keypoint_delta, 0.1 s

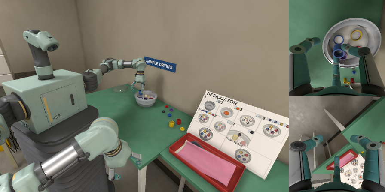R -60 480 379, 18 92 35, 44 -39 81, 80, tips 0 -48 147, 41 24 147, -42 24 147. L -24 495 1117, -1 100 2, 57 -1 82, 54, tips 0 22 146, 49 -28 147, -22 -15 150. Base. Camera 616, 1 44 90, 100 -3 0

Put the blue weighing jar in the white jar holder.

R500500500499502496503498504t500500500i500500500m500500500 L496516506492499487509499511t500496499i500500500m504505499 B500500500
